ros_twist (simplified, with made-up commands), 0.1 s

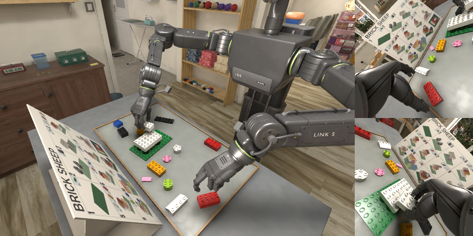R 603 -147 89, -1 -1 -100, 90 43 -1, 27, tips 13 19 104, 20 58 105, 5 58 105, -8 34 48, -18 34 44. L 603 215 105, 0 0 -100, -91 41 0, 76, tips 13 5 105, 20 -84 105, 6 -84 105, -8 -34 55, -18 -32 50. Base. Camera 864 376 535, -52 -62 -59, -77 63 1

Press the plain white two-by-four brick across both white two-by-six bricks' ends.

right_twist: {linear: {x: 0.106, y: 0.112, z: -0.015}, angular: {x: 0.01, y: -0.01, z: -0.55}}
right_gripper: {position: 0.012}
right_thumb: {thumb_x: 0.000, thumb_y: 0.000, thumb_z: 0.000}
right_index: {index_x: 0.000, index_y: 0.000, index_z: 0.000}
right_middle: {middle_x: 0.000, middle_y: 0.000, middle_z: 0.000}
right_ring: {ring_x: 0.000, ring_y: 0.000, ring_z: 0.000}
right_little: {little_x: 0.000, little_y: 0.000, little_z: 0.000}
left_twist: {linear: {x: 0.000, y: 0.000, z: 0.000}, angular: {x: 0.00, y: 0.00, z: 0.00}}
left_gripper: {position: 0.076}
left_thumb: {thumb_x: 0.000, thumb_y: 0.000, thumb_z: 0.000}
left_index: {index_x: 0.000, index_y: 0.000, index_z: 0.000}
left_middle: {middle_x: 0.000, middle_y: 0.000, middle_z: 0.000}
left_ring: {ring_x: 0.000, ring_y: 0.000, ring_z: 0.000}
left_little: {little_x: 0.000, little_y: 0.000, little_z: 0.000}
cmd_vel: {linear: {x: 0.000, y: 0.000}, angular: {z: 0.00}}
